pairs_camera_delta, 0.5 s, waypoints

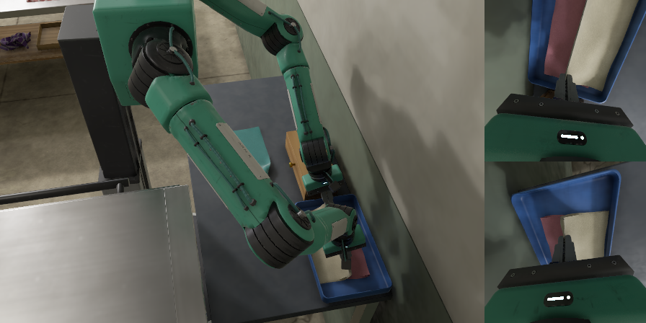R 291 270 1359, 25 61 76, -95 30 7, 2. L 265 126 1482, 29 73 62, -94 33 6, 2. Base. Camera 2126, 0 -66 -75

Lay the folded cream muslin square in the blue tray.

R: position x=+37 y=+12 z=+24 rotation rx=+1.2 ry=+4.7 rz=-4.3 grip=-1 | L: position x=+38 y=+11 z=+24 rotation rx=+1.0 ry=+4.1 rz=-4.9 grip=-2 | base forward=+0 left=+0 turn_left=+0.0
